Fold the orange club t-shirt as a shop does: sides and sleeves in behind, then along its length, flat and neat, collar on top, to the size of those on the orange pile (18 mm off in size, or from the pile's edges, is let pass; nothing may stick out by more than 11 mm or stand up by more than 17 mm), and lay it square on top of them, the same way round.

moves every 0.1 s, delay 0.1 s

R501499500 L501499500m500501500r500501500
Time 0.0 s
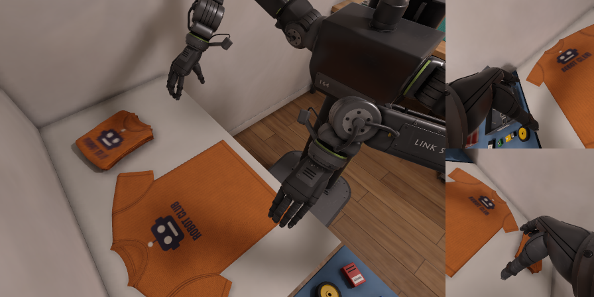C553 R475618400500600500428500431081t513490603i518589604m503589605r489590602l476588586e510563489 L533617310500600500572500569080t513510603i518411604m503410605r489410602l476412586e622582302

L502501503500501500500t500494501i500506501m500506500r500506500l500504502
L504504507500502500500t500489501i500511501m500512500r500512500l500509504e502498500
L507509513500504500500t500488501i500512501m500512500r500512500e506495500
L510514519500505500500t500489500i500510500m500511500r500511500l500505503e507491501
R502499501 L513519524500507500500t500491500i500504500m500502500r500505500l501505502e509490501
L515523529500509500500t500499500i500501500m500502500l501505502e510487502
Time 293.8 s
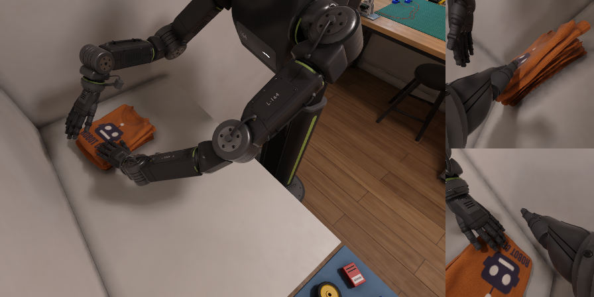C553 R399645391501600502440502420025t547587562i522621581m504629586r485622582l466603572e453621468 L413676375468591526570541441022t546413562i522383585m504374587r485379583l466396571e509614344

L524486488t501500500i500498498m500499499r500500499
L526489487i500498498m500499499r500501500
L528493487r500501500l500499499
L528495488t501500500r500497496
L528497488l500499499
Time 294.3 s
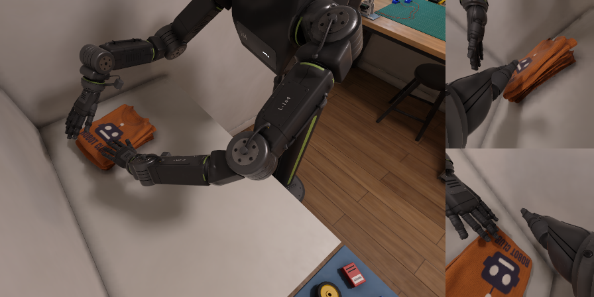C553 R399645391501600502440502420025t547587562i522621581m504629586r485622582l466603572e453621468 L422670371469591526570540441025t547413562i523379581m504371586r485383587l466397573e517610331

L528497489t499500500l500499498
L529498489
L528498490
L526499491l500499499
L522499493
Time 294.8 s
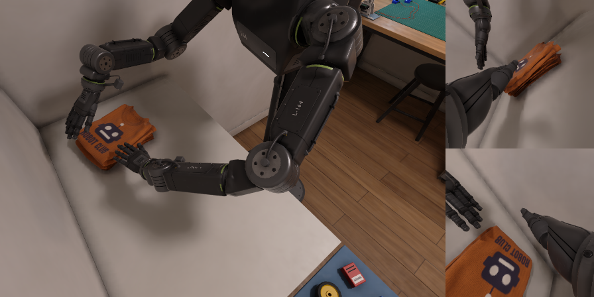C553 R399645391501600502440502420025t547587562i522621581m504629586r485622582l466603572e453621468 L433670366469591526570541441025t546413562i523379581m504371585r486381585l467397572e527608322

L517499495
L512499497l500499498
hold
hold
Ll500499499
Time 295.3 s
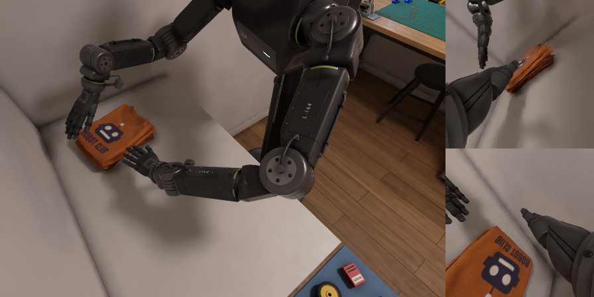C553 R399645391501600502440502420025t547587562i522621581m504629586r485622582l466603572e453620468 L439669363469591526570541441025t546413562i523379581m504371585r486381585l467397572e532607319

Ll500499499
hold
Ll499499498
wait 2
L500500501l500499499
Lr500501500l500499499
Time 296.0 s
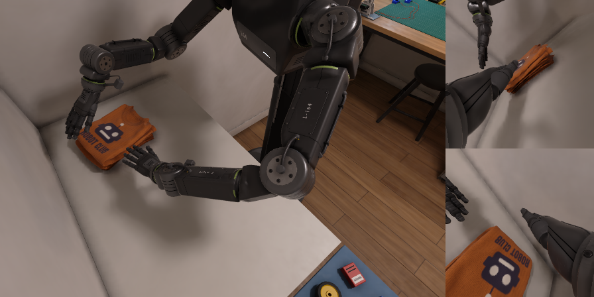C553 R399645391501600502440502420025t547587562i522621581m504629586r485622582l466603572e453621468 L439669363469591526570541441025t546413562i523379581m504371585r485381585l466397572e532607319

Lr500498497
Ll500499499
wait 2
R502498504 L502496502499499499500
R503496508499500500500e497497510 L503493503499497499500
R505493513499500501500e494494520 L505488505499494498500
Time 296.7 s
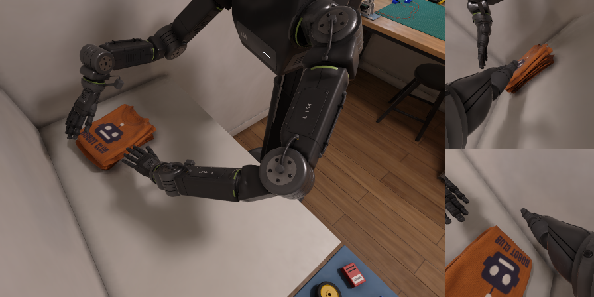C553 R399645391501600502440502420025t547587562i522621581m504629586r485622582l466603572e453621468 L439670363469592526570540441025t546413562i523379581m504371585r486381586l466396571e532607319

R507491518498500501500e493492528 L507485508499491497500
R509488523498500501500e493490534 L508480511499488496500
R510487526497500501500e493488538 L510477512499486495500
R510486528497500501500e494485540 L511476511498485495500
R511486529498500501500e495483540 L513476507497484494500
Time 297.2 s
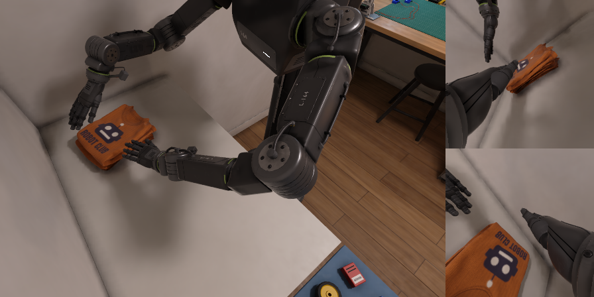C553 R402641397499600500440499420025t547587562i522621581m504629586r485622582l466603572e451618480 L441663367470593521578537450025t546413562i523379581m504371585r486381585l466396571e526590314

R511486529498500501500e497482540 L513477506497484494500
R512486529498500501500e500484538 L513477506497484494500e478450513
R512485529497500501500 L512477507497484494500e484459512
R512485529497500501500 L512476509497485494500e488466511
R511485529 L512476511497485494500e490471511
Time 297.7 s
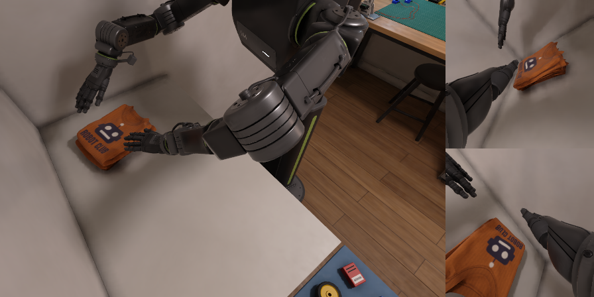C553 R406636409496600496440495420025t547587562i522621581m504629586r485622582l466603572e451611496 L446654370472595512590530468025t546413562i523379581m504371585r486381585l466396570e515566318

R511486529498500501500 L512477511497485494500e492475510
R510487526498500501500 L511478510497486494500e496482506
R509488524498500501500 L510480509498488495500e498487504
R508490519 L509484508498490496500e498492503
R501499500500500500500 L500501500500501501500r500501500e500500499
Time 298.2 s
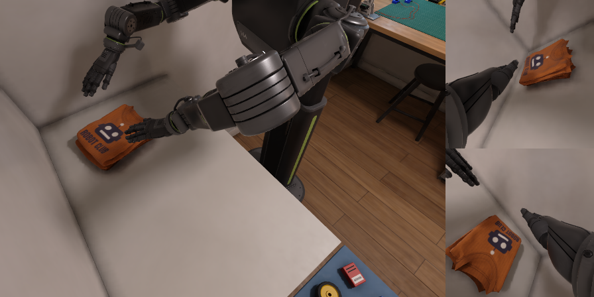C553 R410631419495600493440491420025t547587562i522621581m504629586r485622582l466603572e454607508 L450645373478598504597522487025t546413562i523379581m504371585r486381585l466396570e513557321

Lr499498497e500504499
hold
hold
hold
Lr500497496
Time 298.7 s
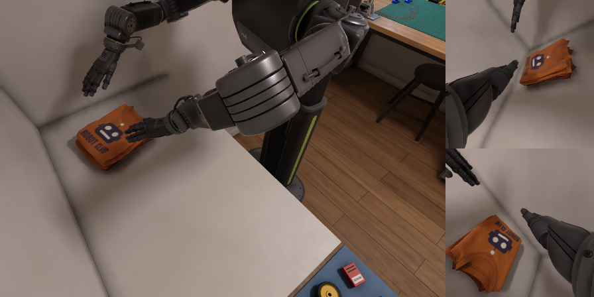C553 R410631419495600493440491421025t547587562i522621581m504629586r485622582l466603572e454607508 L450645373478597504596523486025t546413562i523379581m504371585r485381586l466396570e512557321

B494504500
B482512500
B469520500
B459525501
B454528501
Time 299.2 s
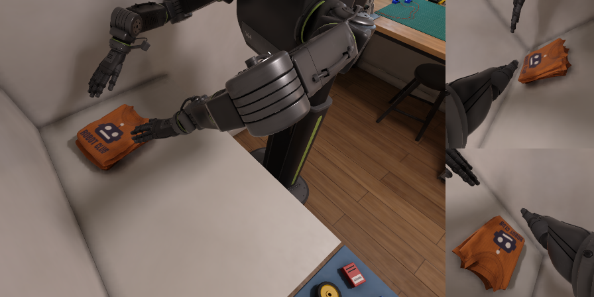C553 R417632419495600493440492421025t547587562i522621581m504629586r485622582l466603572e462607507 L457646373478597504596522486025t546413562i523379581m504371585r485381585l466396570e521557320

B455529500
B461525500
B470519500
L497501500500500499500r500501500 B483510500
Lr500498497
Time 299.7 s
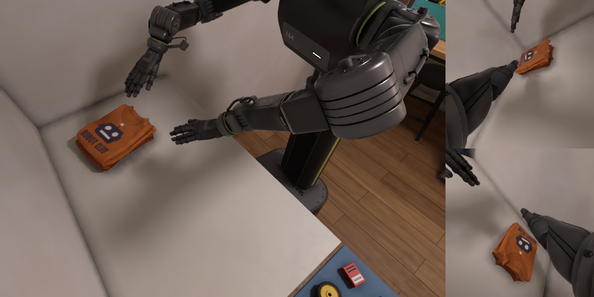C553 R445630416494600493440491420025t547587562i522621581m504629586r485622582l466603572e488607505 L485645370477597504596523486025t546413562i523379581m504371585r485381585l466396570e546557319

Lr500497496
hold
hold
hold
hold
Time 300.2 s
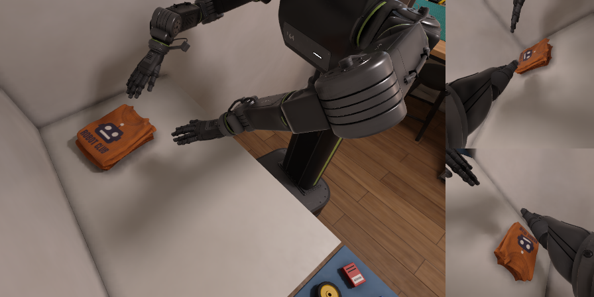C553 R444631417495600493440492420025t547587562i522621581m504629586r485622582l466603572e489607505 L485646371478598504596522486025t546413562i523379581m504371585r486381585l466396570e548557319

L501500500
hold
hold
hold
hold
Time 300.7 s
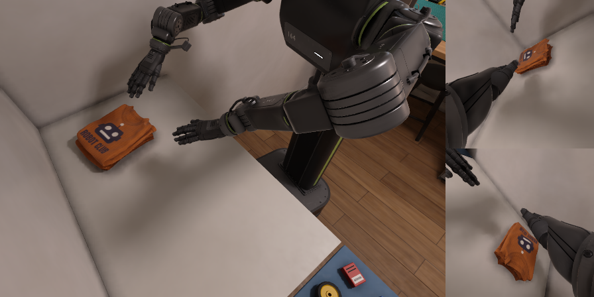C553 R445631417495600493440491420025t547587562i522621581m504629586r485622582l466603572e489607505 L485646371478597504596522486025t546413562i523379581m504371585r486381585l466396570e548557319

hold
Rt508494504i499496505m500498502 Lr500501500
Rt519474516i498488512m500490509r501495505l501499501 Lr500498497
Rt513449531i496476519m500477515r502488511l503495505
Rt486429538i496475517m500474515r503475517l505493508
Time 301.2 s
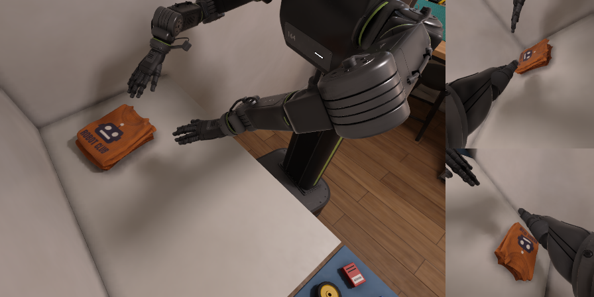C553 R445631417495600493440491420028t556580567i521616586m504626589r486621583l467603572e489607506 L485645371478597504596522486025t546413562i523379581m504371585r486382587l466396570e548557319

Rt454427527i498484510m500474510r503480513l508487512
Rt456453513i499490505m500482505r502487507l506491508
Rt472472500r501490504l504495504
Rt489488497l502497502
Rt493494498 Li500501500r499496496
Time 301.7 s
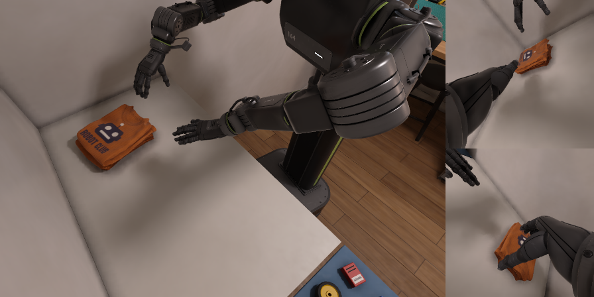C553 R445631417495600493440491420081t520495605i518590604m504591605r489595600l475590584e489607506 L485645371478597504596522486025t546413562i523379581m504371585r486381586l466396570e548557319

Lt509507504i499504505m500502502
Lt519528518i498513513m500511510r500503502l500501501
Lt512553532i496521516m500522515r502512511l503506507
Lt483572538i496522515m500528514r504522516l506510511
Lt451573525m500523510r503521513l508510510
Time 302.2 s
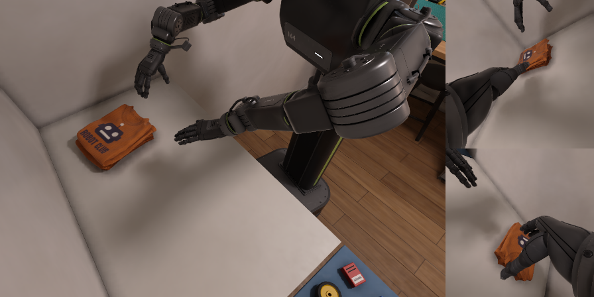C553 R445631417495600493440491420081t513489603i518589604m504590605r489590602l476588585e489607506 L485645371478597504596522486037t564437579i520392594m504382595r486383587l467397573e548557319

Lt458549510i499511505m500517505r502515508l507510508
Lt471526499m500510503r501511504
Lt489509498i500504502l502505503
Lt494504499
Ll501501501
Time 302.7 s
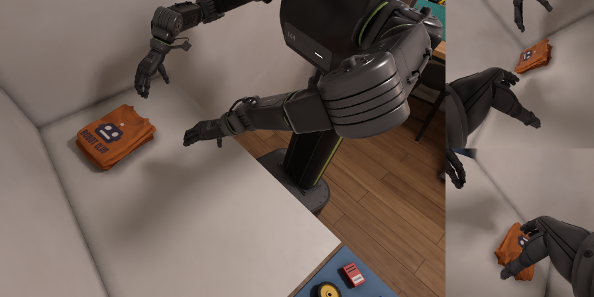C553 R445631417495600493440491420081t513489603i518589604m504590605r489590602l476588585e489607506 L485645371478597504596522486080t516509604i518410604m504410605r489408602l476412585e548557319

Ll501501501
hold
Ll500499500
hold
hold
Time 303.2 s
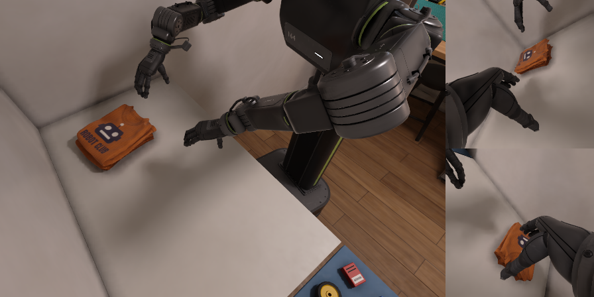C553 R445631417495600493440491420081t513489603i518589604m504590605r489590602l476588585e489607506 L485645371478597504596522486080t513511603i518411604m504410606r489410602l477413586e548557319

hold
hold
hold
hold
hold
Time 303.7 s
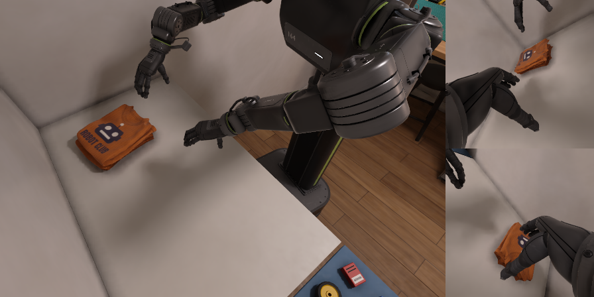C553 R445631417495600493440491420081t513489603i518589604m504590605r489590602l476588585e489607506 L485645371478597504596522486080t513511603i518411604m504410606r489410602l477413586e548557319

done
